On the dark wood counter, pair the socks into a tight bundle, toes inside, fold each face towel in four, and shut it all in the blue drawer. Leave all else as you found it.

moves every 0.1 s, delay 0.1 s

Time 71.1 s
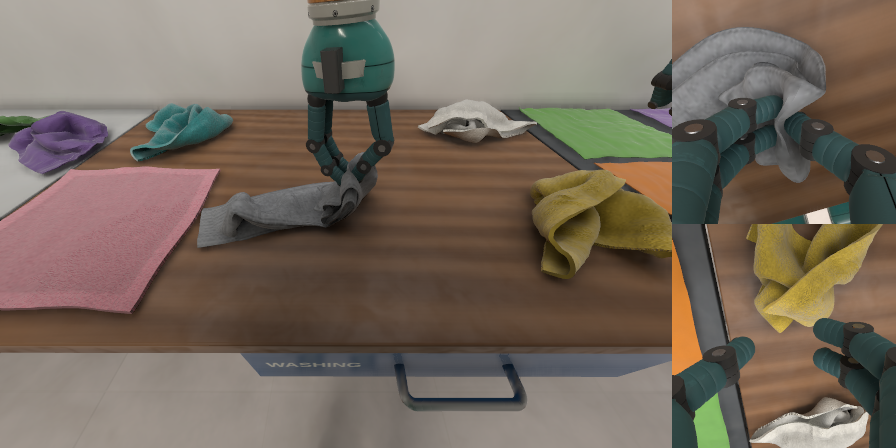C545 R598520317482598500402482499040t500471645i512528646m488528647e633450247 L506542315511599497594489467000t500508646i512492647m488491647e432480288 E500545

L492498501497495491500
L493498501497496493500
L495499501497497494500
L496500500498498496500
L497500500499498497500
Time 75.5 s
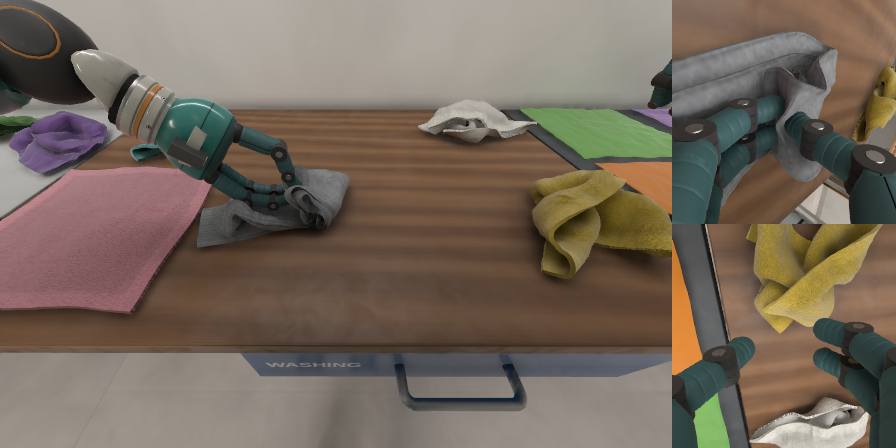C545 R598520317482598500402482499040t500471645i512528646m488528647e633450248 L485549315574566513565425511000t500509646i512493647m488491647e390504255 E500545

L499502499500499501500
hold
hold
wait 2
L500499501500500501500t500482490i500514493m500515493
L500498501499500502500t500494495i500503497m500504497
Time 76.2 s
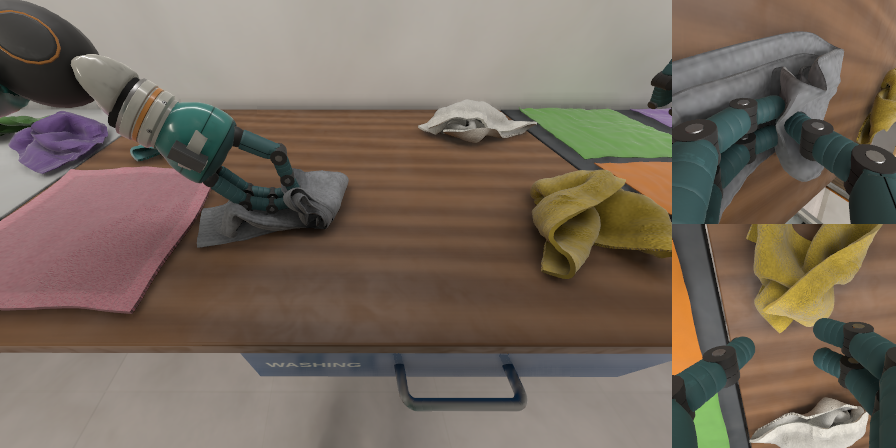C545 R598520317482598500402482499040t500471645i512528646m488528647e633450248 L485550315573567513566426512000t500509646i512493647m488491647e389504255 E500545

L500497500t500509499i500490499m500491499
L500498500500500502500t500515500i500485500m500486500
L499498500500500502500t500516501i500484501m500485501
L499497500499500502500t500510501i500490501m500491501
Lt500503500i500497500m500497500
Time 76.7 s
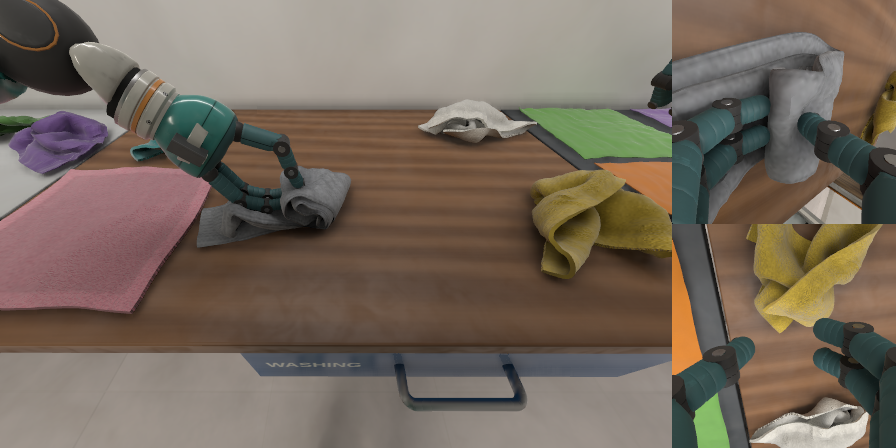C545 R598520317482598500402482499040t500471645i512528646m488528647e633450248 L484549315571570512568428512027t500523645i512479647m488479647e389502256 E500545

L500498500500500502500
L500498500500500502500
L500497500500500502500
hold
hold
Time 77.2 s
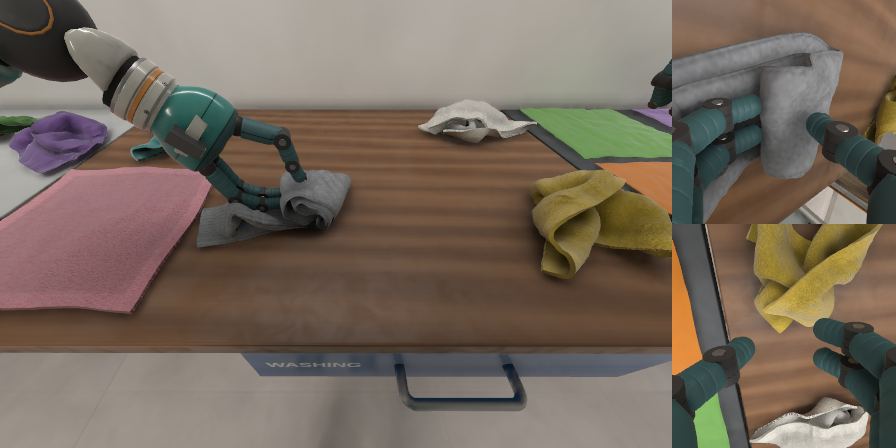C545 R598520317482598500402482499040t500471645i512528646m488528647e633450248 L484548315569572512571430513029t500524645i512477646m488477646e389501258 E500545

hold
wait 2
L497499499
L494497499499500501500
L490495499499500502500
L488492499500500503500
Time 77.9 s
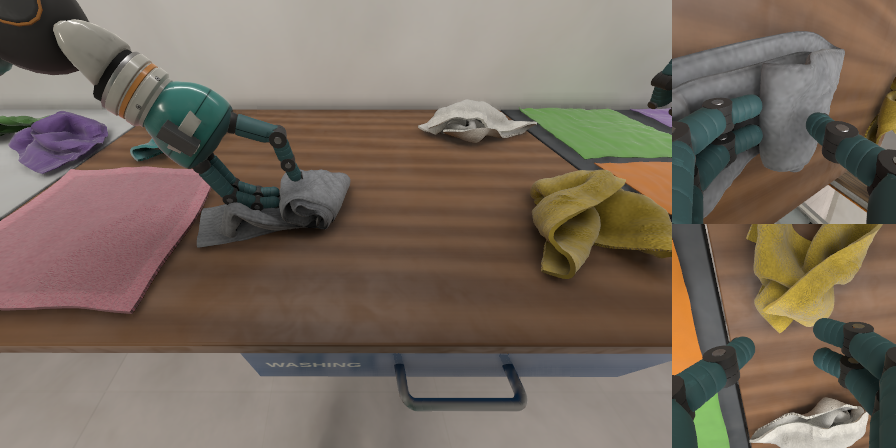C545 R598520317482598500402482499040t500471645i512528646m488528647e633450247 L482546315567573511572432513029t500524645i512477646m488477646e388499257 E500545

L485491498500500504500
L485489498499500505500
L488489498498500508500
L491489498498499511500
L493488498497499514500
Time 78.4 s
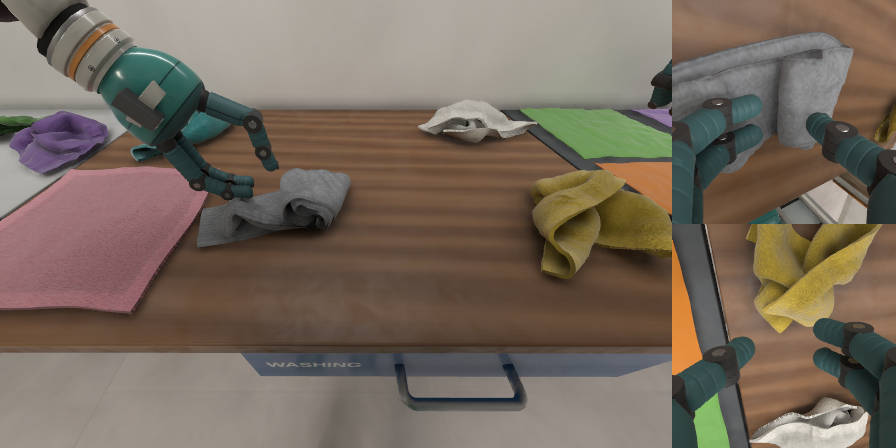C545 R598520317482598500402482499040t500471645i512528646m488528647e633450248 L475541313557581510580442515029t500524645i512477646m488477646e385492259 E500545

L494488498497499515500
L495488499497499515500
L495490499497499515500
L496489499497500515500
L497489499497500514500
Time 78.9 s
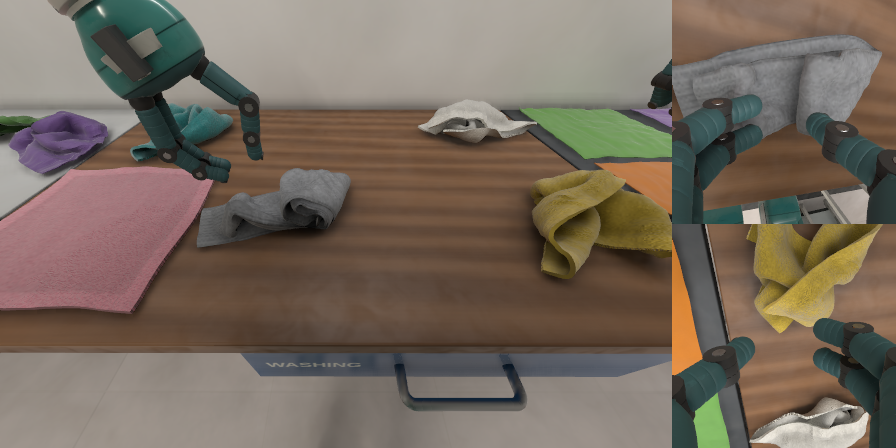C545 R598520317482598500402482499040t500471645i512528646m488528647e633450248 L471535312532594506593467518029t500524645i512477646m488477646e390482268 E500545

L498490499498499513500
L499492499498499512500
L500493499498499510500
L501494499498500508500
L500496499499500506500
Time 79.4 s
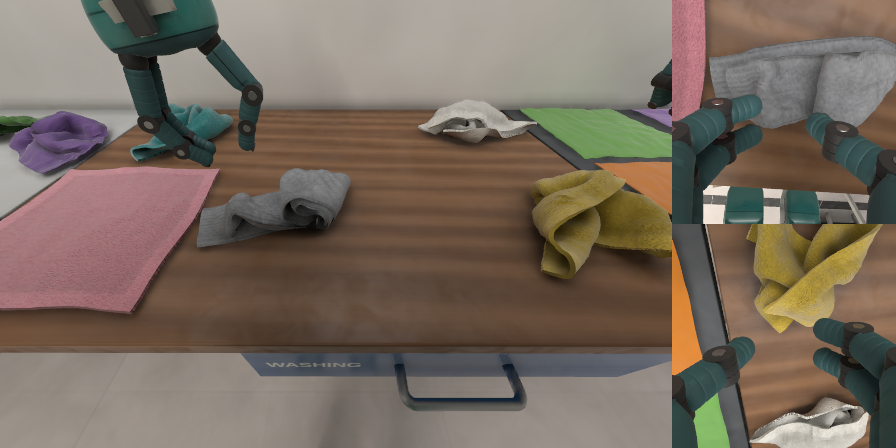C545 R598520317482598500402482499040t500471645i512528646m488528647e633450248 L470531312514599503597486521029t500524645i512477646m488477646e396477274 E500545

L500498500499500504500
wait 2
L500500500
hold
Lt500505500i500495500m500495500
L504500500500500501500t500513500i500487500m500487500
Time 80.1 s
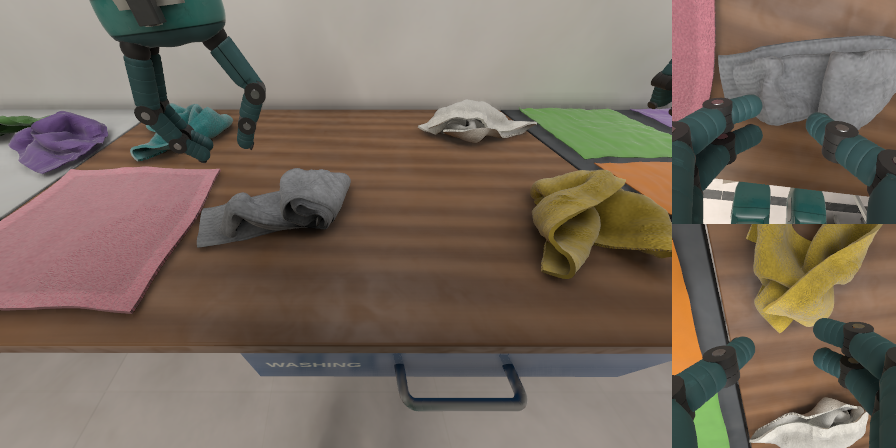C545 R598520317482598500402482499040t500471645i512528646m488528647e633450248 L470530312509600501597491520030t500525645i512477646m488477646e399476276 E500545

L509500501500501502500t500514500i500486500m500486500
L514499502500502504500t500510500
L519499503499503505500
L524499504499505507500
L526500504499505508500
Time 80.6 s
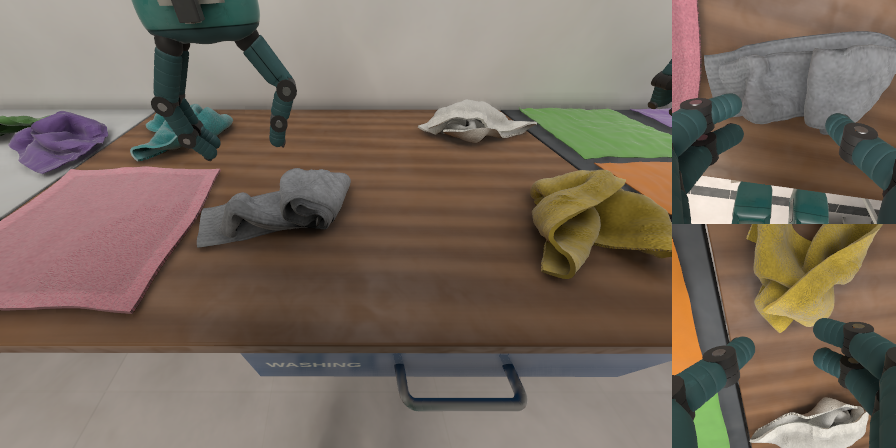C545 R598520317482598500402482500040t500471645i512528646m488528647e633450248 L477530313502600500599498517057t500538645i512463646m488464646e406476281 E500545

L527500504500505508500
L525500504500505508500
L523500504499506508500
L522500503499506508500
L522504503500506509500e538491507
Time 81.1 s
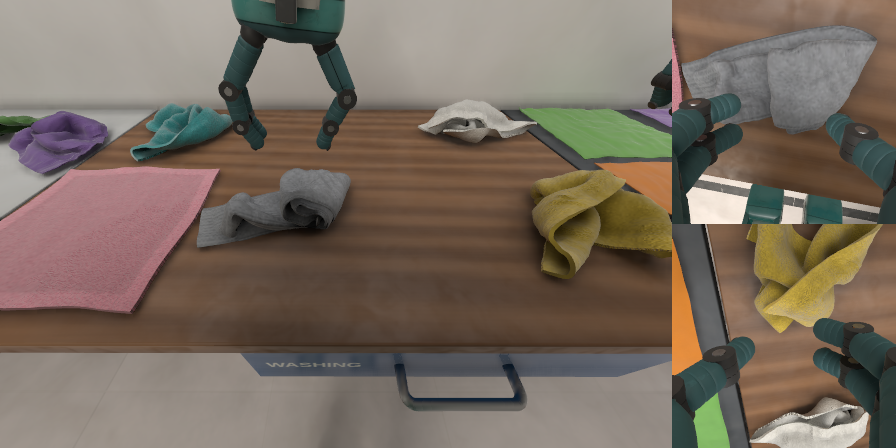C545 R598520317482598500402482499040t500471645i512528646m488528647e633450248 L491530315485599499599515505058t500538645i512463646m488463646e430473289 E500545

L522508504500506510500e540489505
L521515504500506510500e540496502
L518521503501505510500
L511524501501504508500
L505522501500503506500
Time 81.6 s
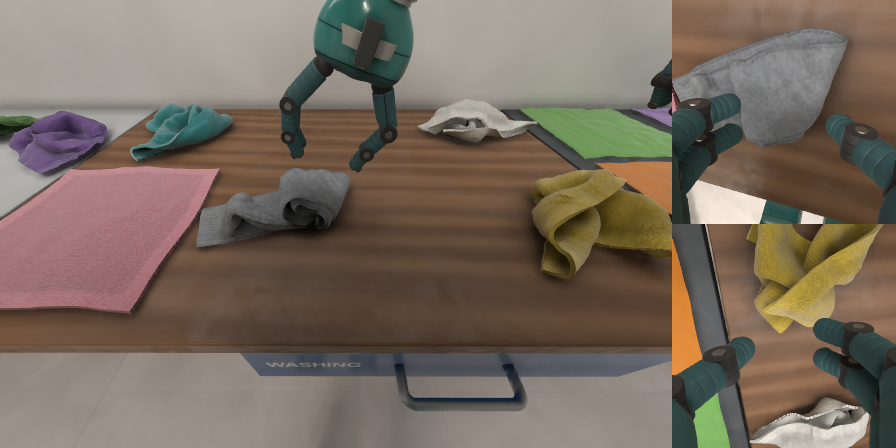C545 R598520317482598500402482499040t500471645i512528646m488528647e633450248 L500539317467595502594533496058t500538645i512463646m488463646e450472290 E500545

L501521500500502504500
L501520500
L501517500501500501500
L500514500
L500510500
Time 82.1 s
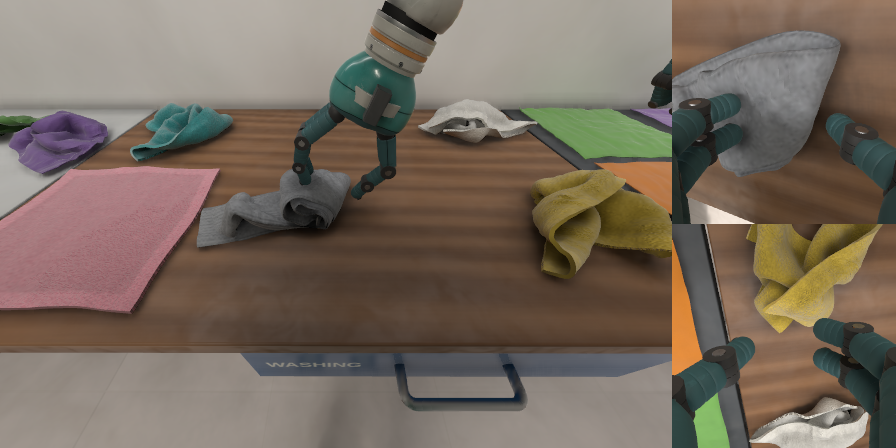C545 R598520317482598500402482499040t500471645i512528646m488528647e633450248 L501548317463593503593537494058t500538645i512463646m488463646e455476289 E500545

L500507500500500500500
L500504500
hold
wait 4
L500501500
L499502500
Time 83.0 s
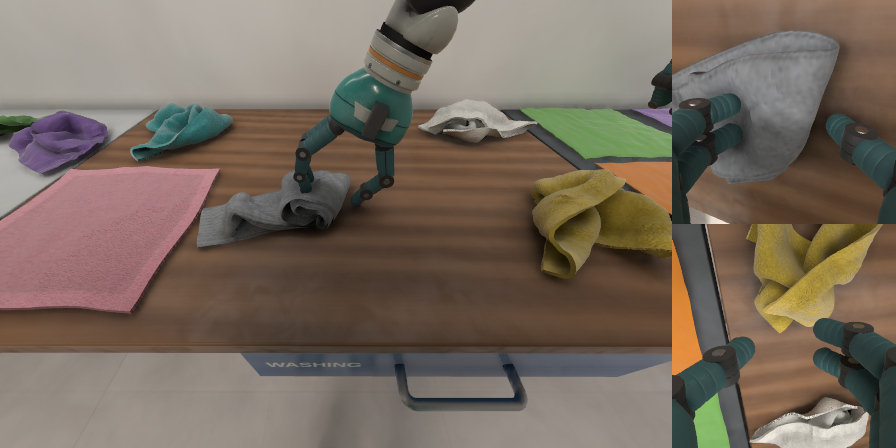C545 R598520317482598500402482499040t500471645i512528646m488528647e633450248 L501551317463593503593537494058t500538645i512463646m488463646e455478288 E500545

L499502500
L499502500
hold
L499502500
hold
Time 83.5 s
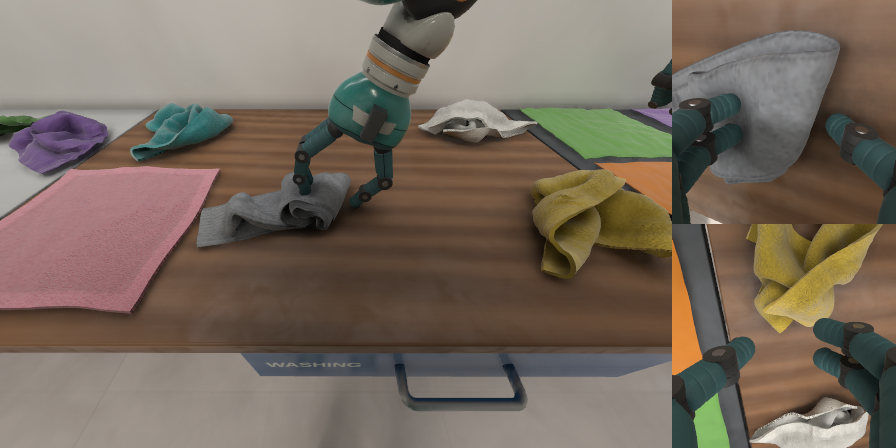C545 R598520317482598500402482499040t500471645i512528646m488528647e633450248 L500552317463593503593537494057t500538645i512463646m488463646e455478288 E500545

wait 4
L498502500500500502500t500495500i500505500m500505500
L497502500
L497502500500501503500
L497501500500500504500t500496500i500505500m500505500
L497501500500500504500t500496500i500505500m500505500
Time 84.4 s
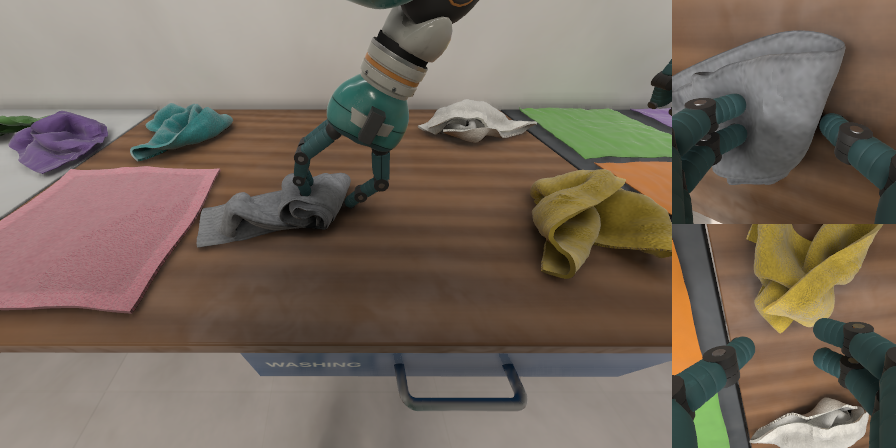C545 R598520317482598500402482499040t500471645i512528646m488528647e633450248 L499552317461592503592539494049t500533645i512467646m488467646e455479288 E500545

L497501500500500503500t500496500i500505500m500505500
L497501500500500503500t500496500i500505500m500505500
L497501500500500503500t500496500i500505500m500505500
L498501500500500503500t500496500i500505500m500505500
L498501501500500503500t500496500i500505500m500505500
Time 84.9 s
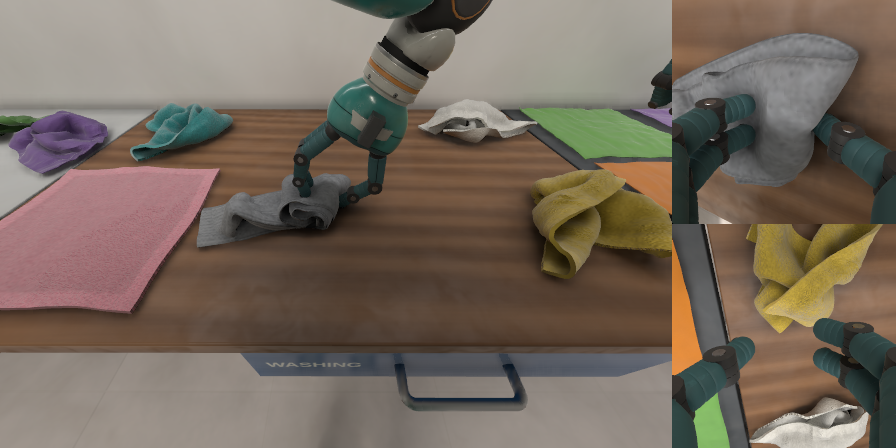C545 R598520317482598500402482499040t500471645i512528646m488528647e633450248 L498552317456590503590544494037t500527645i512473646m488473647e458479288 E500545

L498501501500500503500t500496501i500505500m500505500
L497501500t500496501i500505500m500505500
L497501500501500502500t500496500i500505500m500505500
L497501500501500503500t500495500i500505500m500505500
L498501500500500503500t500495500i500505500m500505500
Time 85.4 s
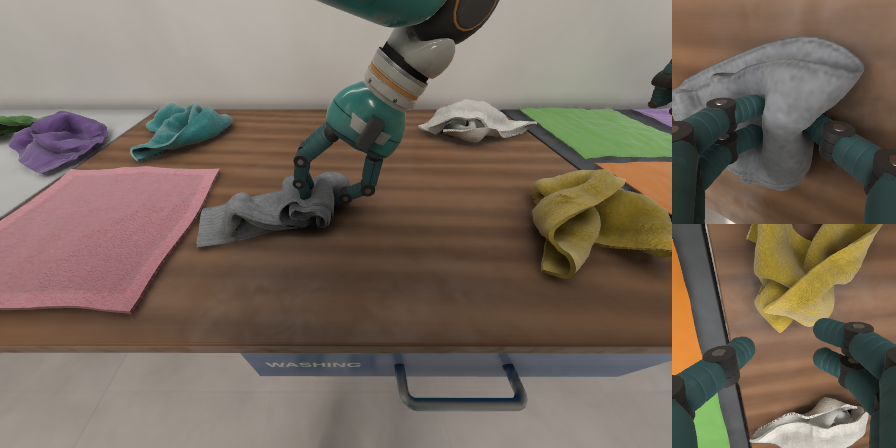C545 R598520317482598500402482499040t500471645i512528646m488528647e633450248 L496553318452588503587548494025t500522646i512480647m488479647e459479287 E500545

L498502500500500503500t500495500i500505500m500505500
L498502500t500495500i500505500m500506500
L499500500500500501500t500494500i500506500m500506500
L499500500t500494500i500506500m500506500
L499501500t500494499i500507499m500507499
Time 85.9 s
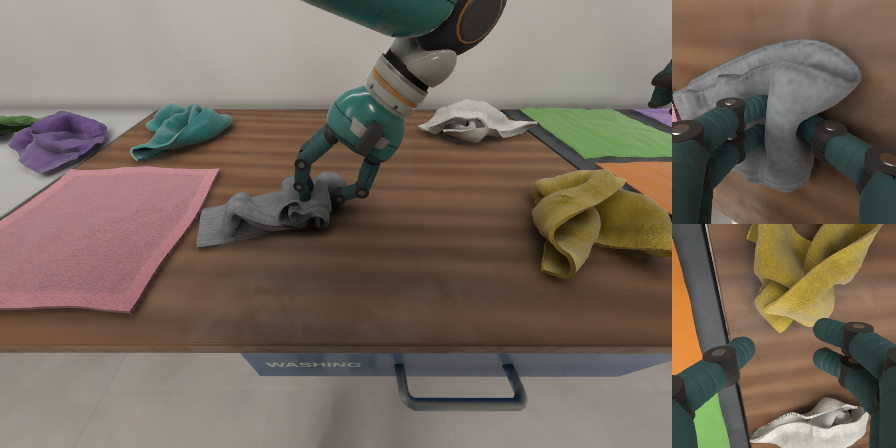C545 R598520317482598500402482499040t500471645i512528646m488528647e633450248 L495553318448585503585552494014t500516646i512486647m488484648e461479287 E500545

L499502500t500498499i500507499m500508499
Li500508499m500509499
Li500508499m500504499
Li500508499
Lt500495498i500505497m500507497
L500502500t500489496i500509496m500512496
Lt500484493i500513493m500516494
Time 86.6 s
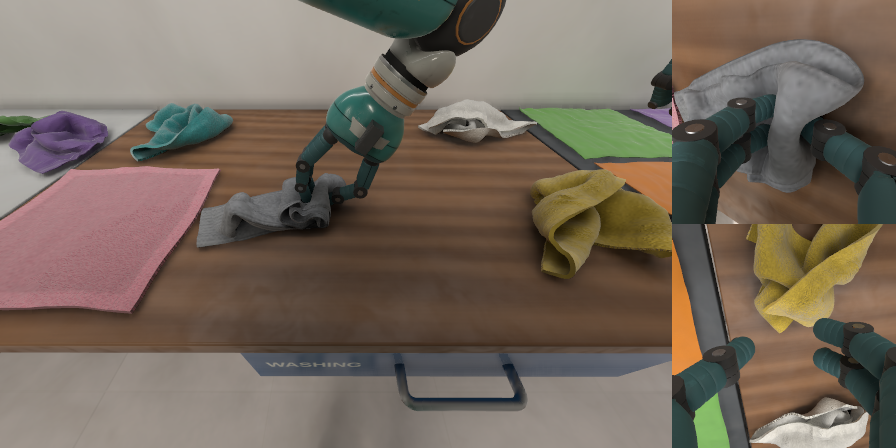C545 R598520317482598500402482499040t500471645i512528646m488528647e633450248 L495553318448585503585552494011t500517646i512490648m488487648e461479287 E500545

Lt500482492i500515493m500516493
hold
Li500514494
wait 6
L499499500500500498500
L498497500500500496500
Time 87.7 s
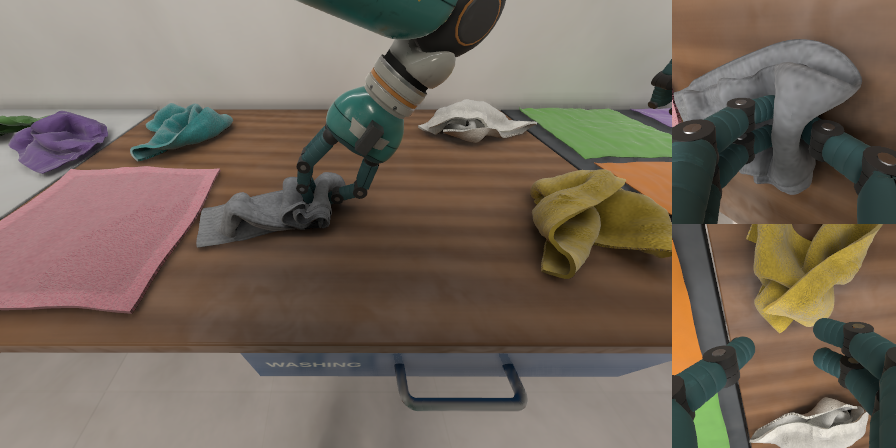C545 R598520317482598500402482499040t500471645i512528646m488528647e633450248 L495553318449586503586551494007t500515646i512491647m488490647e460479287 E500545

L497495500499499494500m500514494
L496494500499499491500
L494492500500499489500
L493490500500498488500
L492490499499498487500
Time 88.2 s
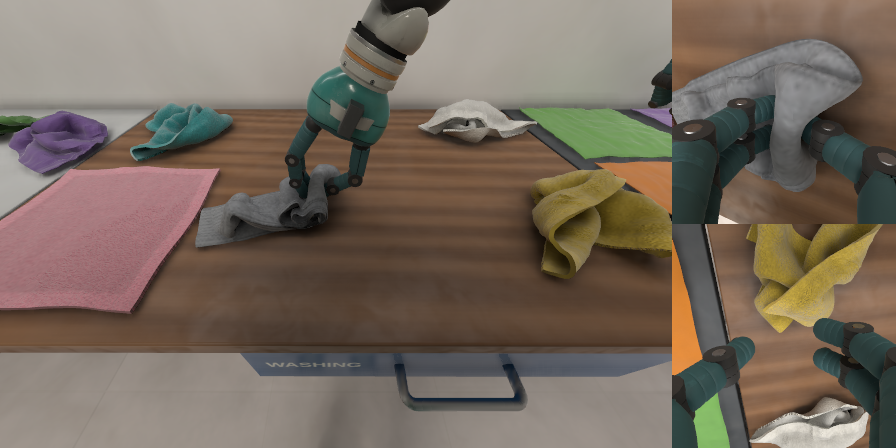C545 R598520317482598500402482499040t500471645i512528646m488528647e633450247 L493549317464593502593536496007t500515646i512491647m488491647e447476289 E500545

L492491499499498486500
L492492500499498487500
L492493500500497487500
L492494499500497487500
L492494499500497487500
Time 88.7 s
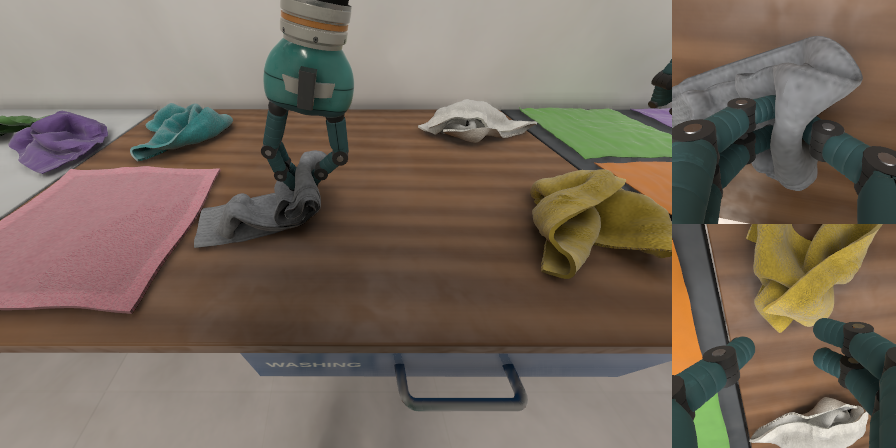C545 R598520317482598500402482499040t500471645i512528646m488528647e633450247 L490545317486599501599514500007t500515646i512491647m488491647e432476289 E500545

L492494499500496487500
L491495499500496487500
L491496499500497487500
L491496499501497488500
L492497499501496489500
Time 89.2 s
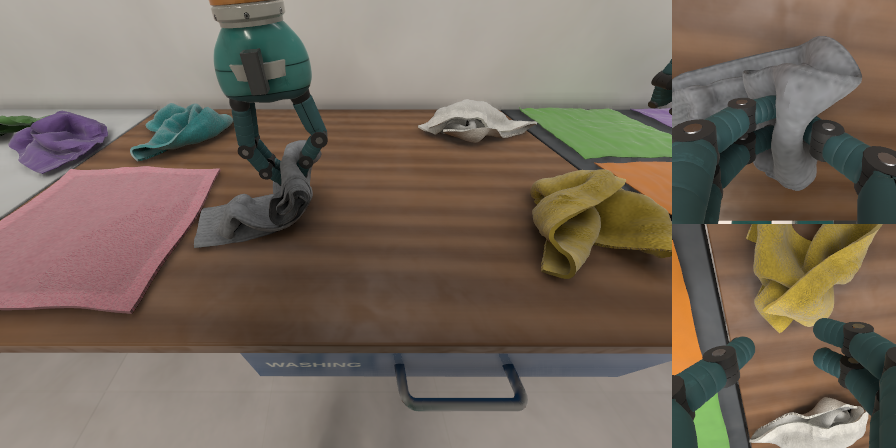C545 R598520317482598500402482499040t500471645i512528646m488528647e633450247 L485542316512599502599488507007t500515646i512492647m488491647e411478283 E500545

L493498499500497490500
L494499499500498491500
L495499499500498493500
L496500499500499495500
L498500499500499497500
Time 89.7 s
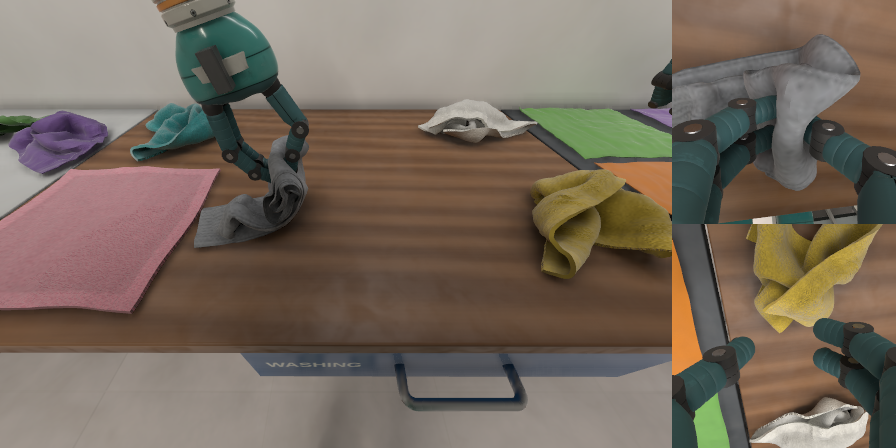C545 R598520317482598500402482499040t500471645i512528646m488528647e633450247 L483541316525597503596474511007t500515646i512492647m488491647e403480278 E500545

hold
L500500500500500499500
hold
hold
hold
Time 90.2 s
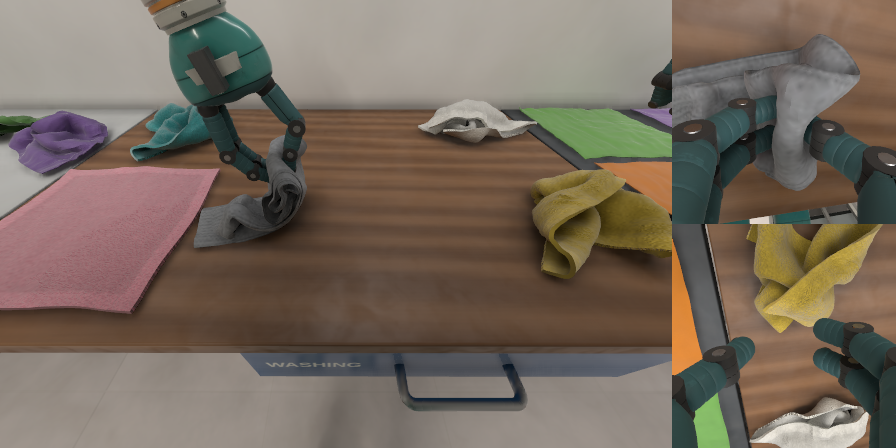C545 R598520317482598500402482499040t500471645i512528646m488528647e633450247 L482541316528596503595472512007t500515646i512492647m488491647e401480277 E500545

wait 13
L498500499500500498500
L497500499501499496500
L494501499501498494500
L492500499501498492500
L491501498502498489500
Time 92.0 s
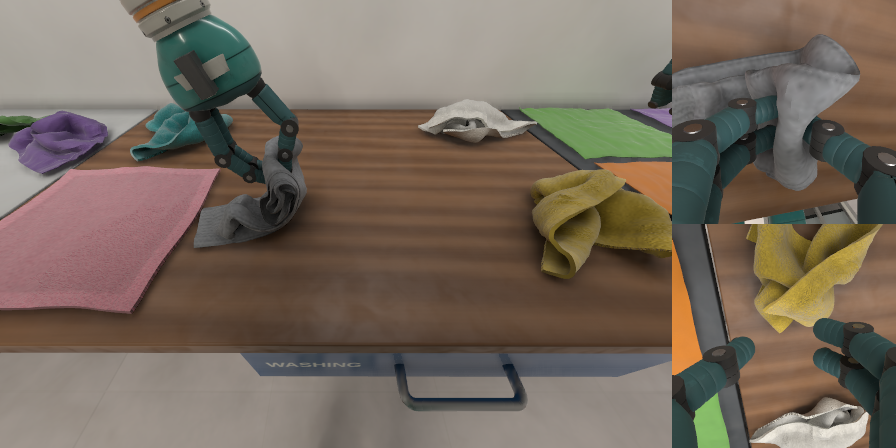C545 R598520317482598500402482499040t500471645i512528646m488528647e633450248 L481541315534594505593466513006t500515646i512492647m488492647e398481275 E500545

L490501497503498487500
L489502497502497487500
L489502497502497487500
L489502497502497486500
L489502497502497486500
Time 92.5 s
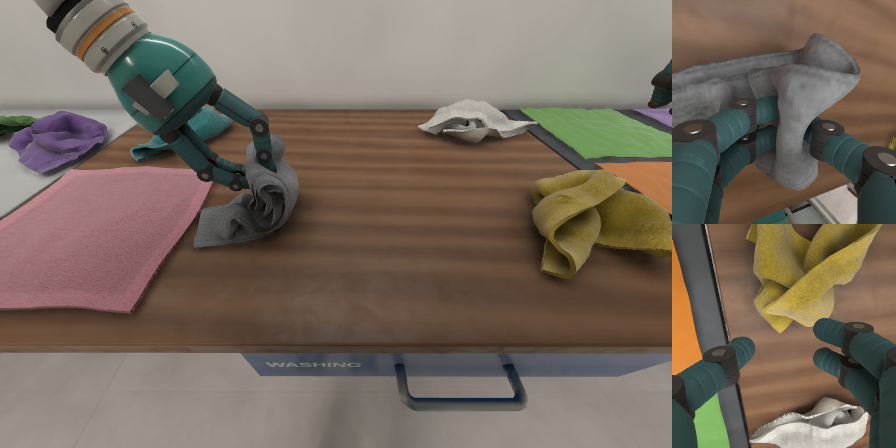C545 R598520317482598500402482499040t500471645i512528646m488528647e633450248 L476541314554583511582444515006t500516646i512492647m488492646e386485263 E500545

L489504497502498487500
L489505496503498487500
L489507496503497487500
L489508496503497487500
L491508498502498489500
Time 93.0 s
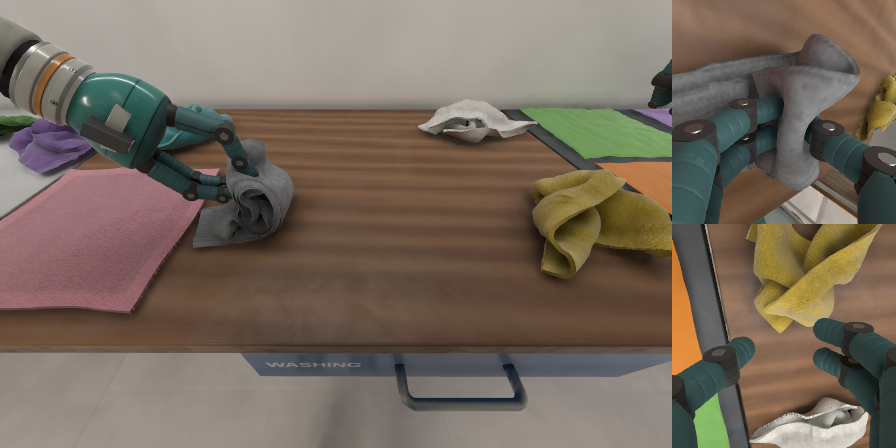C545 R598520317482598500402482499040t500471645i512528646m488528647e633450247 L470544312572567518565426516006t500516646i512493646m488492646e378491250 E500545

L493508498502499492500
L495508498
L496509498
L498506500500499499500
L499505500
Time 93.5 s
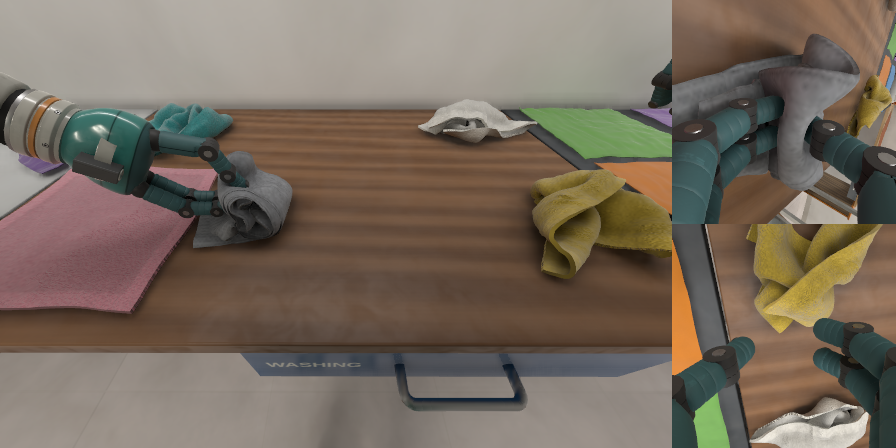C545 R598520317482598500402482499040t500471645i512528646m488528647e633450248 L467548311578559521557419515006t500516646i512493646m488492646e376497242 E500545

L500503500500500500500
L500501499
hold
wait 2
L500499500t500483493i500511495
L500498501500500501500t500489495i500505497m500505497
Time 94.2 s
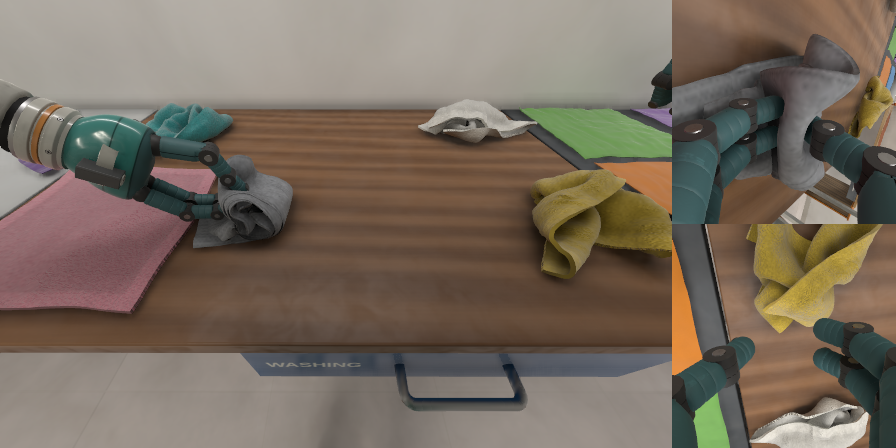C545 R598520317482598500402482499040t500471645i512528646m488528647e633450248 L467549311578559521557419515006t500516646i512493646m488492646e376497242 E500545

L500498501t500500498i500493499m500493499
L499498500t500508499i500485500m500485500
L499498500499500501500t500510500i500484501m500485501
L499498500t500510501i500486501m500487501
L500498500t500504500i500494500m500494500
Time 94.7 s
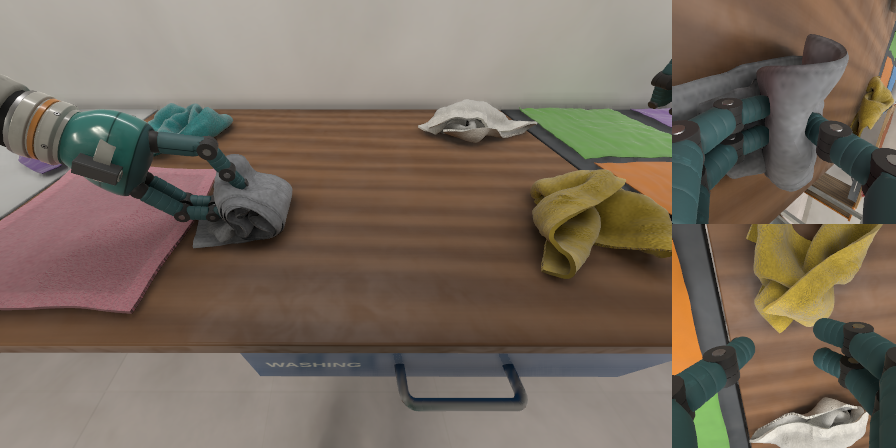C545 R598520317482598500402482499040t500471645i512528646m488528647e633450248 L466548311577560521558420516023t500522645i512481646m488481646e376496242 E500545

L500498500i500499500m500499500
L499498500500500501500t500499500
L499498500
hold
hold
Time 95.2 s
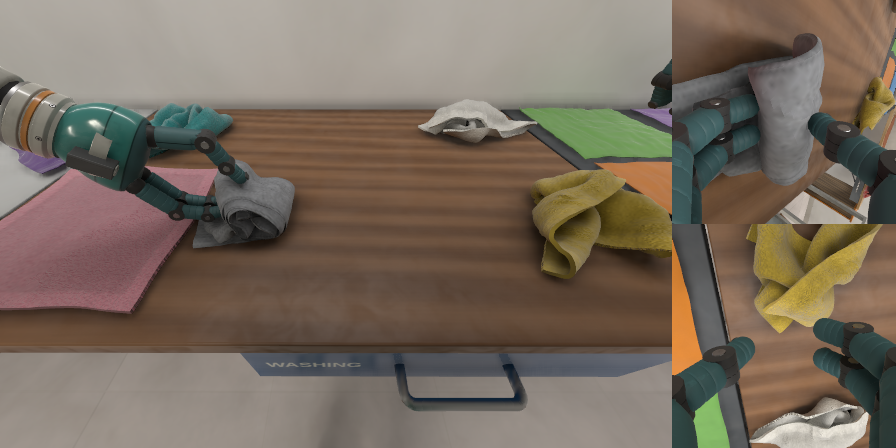C545 R598520317482598500402482499040t500471645i512528646m488528647e633450248 L466547311576561521559421516032t500525646i512476647m488476647e375495243 E500545

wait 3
L500500500
L497499500500500501500
L494498499
L490497497499500502500
L487497496499501503500
L484495497499501504500
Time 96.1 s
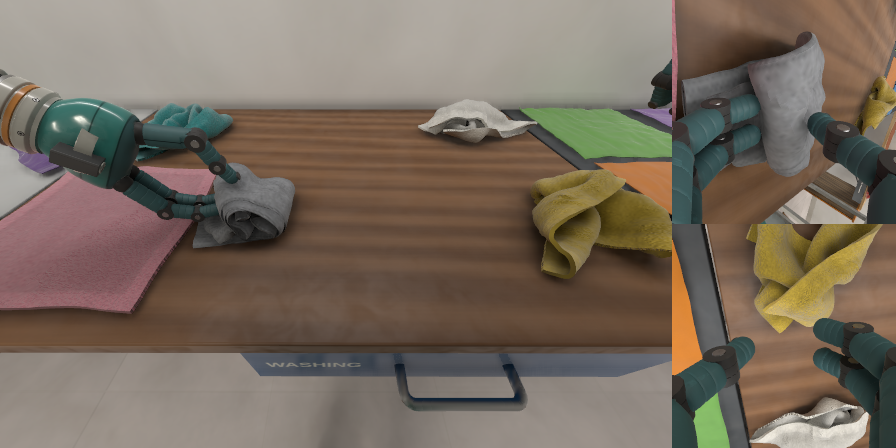C545 R598520317482598500402482499040t500471645i512528646m488528647e633450248 L462546310574564520562423516032t500525646i512476647m488476647e374492241 E500545

L483493496499500505500
L484491496498500508500
L484490496497500512500
L485488497496500514500
L487486498496500515500
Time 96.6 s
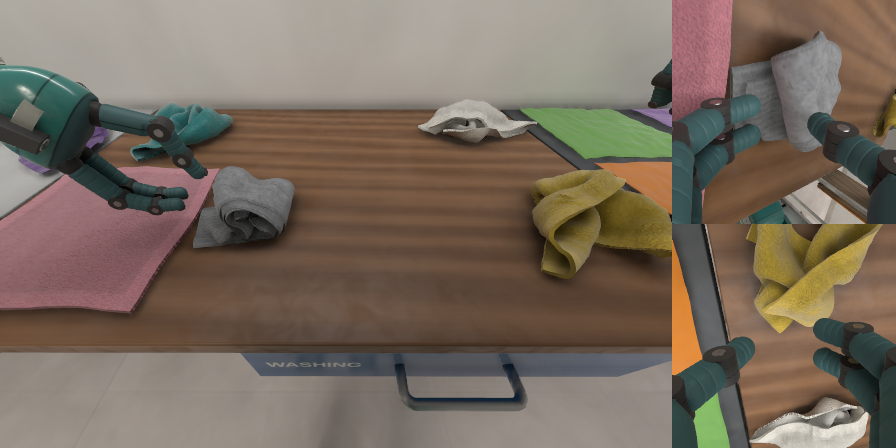C545 R598520317482598500402482499040t500471645i512528646m488528647e633450248 L454542308564575517572434519032t500525646i512476647m488476647e371484241 E500545

L491486498496500515500
L495486499496500515500
L499487500497501515500
L501488501497502515500
L502488501497502514500
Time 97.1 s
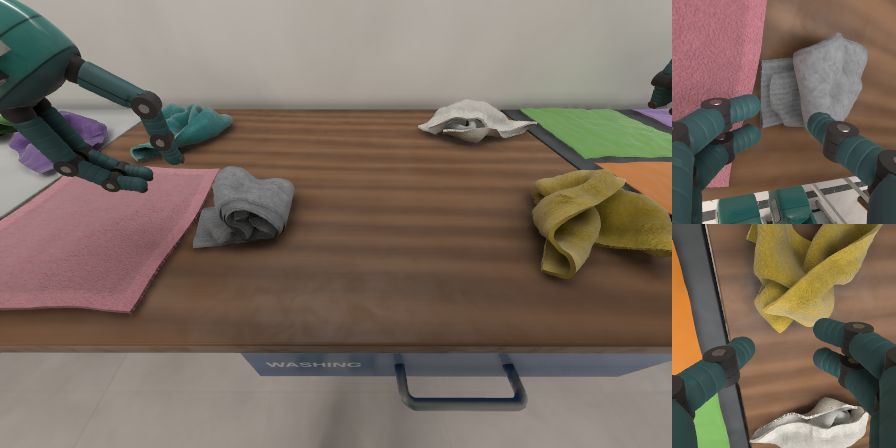C545 R598520317482598500402482499040t500471645i512528646m488528647e633450248 L450535307541591511588458522032t500525646i512476647m488476647e372474248 E500545

L503488502497502514500
L503488502496503515500
L504488503496503515500
L504489503497502513500
L505491502498502511500
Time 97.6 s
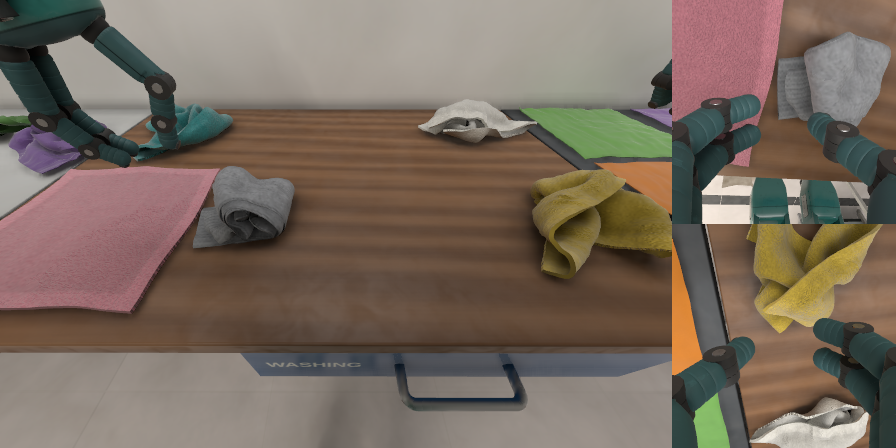C545 R598520317482598500402482499040t500471645i512528646m488528647e633450248 L451528308514599503597486519032t500525646i512476647m488476647e383470263 E500545

R500500500 L504493502498501510500
L504495502498501508500
L503496502499501506500
L502497502499501504500
hold
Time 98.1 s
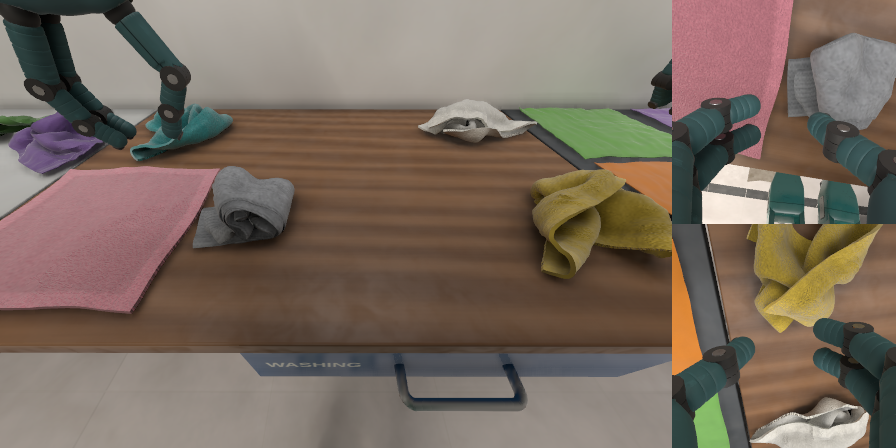C545 R598520317482598500402482499040t500471645i512528646m488528647e633450248 L452525309500600500599500517032t500525646i512476647m488476647e389468270 E500545

L501500500
hold
hold
L504500500500500501500t500504500i500496500m500496500
L508500501t500512500i500488500m500487500
L513500501500499503500t500520500i500480500m500479500
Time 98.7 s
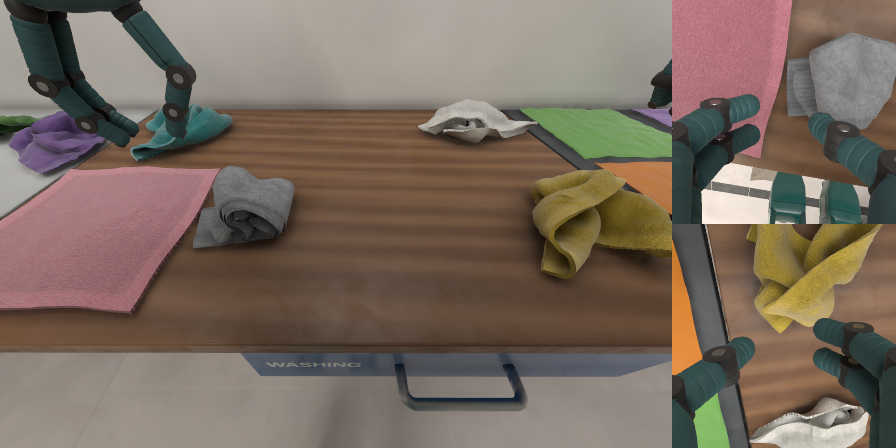C545 R598520317482598500402482499040t500471645i512528646m488528647e633450248 L454525310499600500599501517035t500527646i512475647m488475647e390468271 E500545

L517500502500499504500t500523500i500476500m500476500
L521501502499499505500
L523502502499499506500
L523502503499500506500
L521503503499500506500
